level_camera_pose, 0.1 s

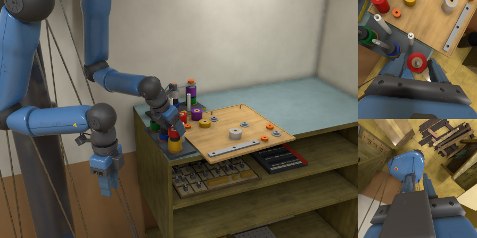R -203 684 915, 0 100 0, -35 0 -94, 30. L -23 702 1296, 35 87 34, 70 0 -71, 61. Base. Camera 808, -1 46 89, 100 1 0
R449671479500600500465500406030 L494676574535587534570500429061 B500500500

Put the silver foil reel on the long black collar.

L495672574534588534570500429061
